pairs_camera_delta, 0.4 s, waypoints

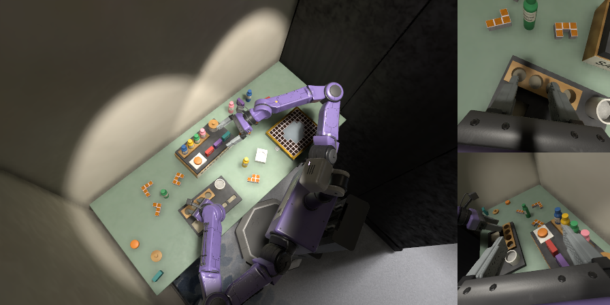R -19 -77 1306, -81 55 22, -43 -80 42, 94. L -154 254 1341, -45 3 89, 58 -75 32, 51. Base. Camera 1444, 5 -37 -93

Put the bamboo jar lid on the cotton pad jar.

R: position x=+0 y=+0 z=+0 rotation rx=+0.1 ry=+0.0 rz=+0.0 | L: position x=-92 y=+98 z=-42 rotation rx=+0.3 ry=-6.1 rz=-17.2 grip=-10 | base forward=+0 left=+0 turn_left=+0.0
